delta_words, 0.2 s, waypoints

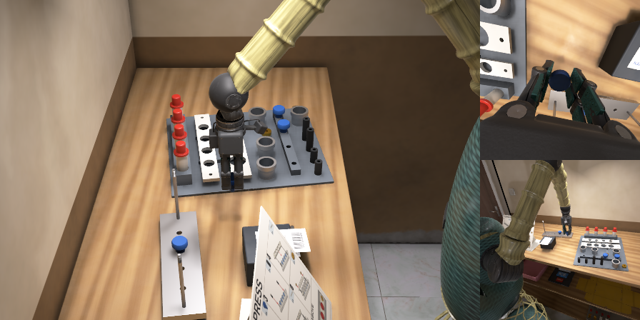R -33 960 1259, 1 100 0, 1 0 -100, 34. Base. Camera 1088, -1 59 81, 100 2 0

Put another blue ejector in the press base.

R left 27 down 1 near 46 ccw 2 close 34 B500500500
